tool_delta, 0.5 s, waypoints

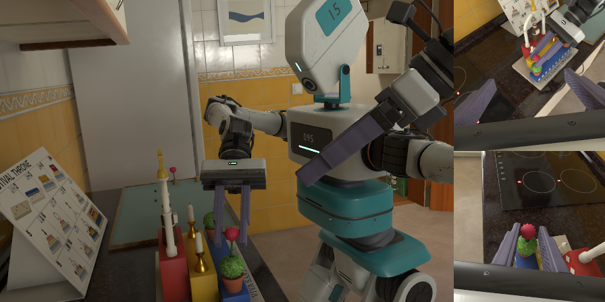R -17 301 614, -10 62 -78, -99 -2 12, 34. L 125 139 510, -67 64 37, 48 0 88, 128. Base. Camera 450, -2 22 98, 100 8 0

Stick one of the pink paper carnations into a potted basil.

R482500471501498501500 L500500500 B500500500
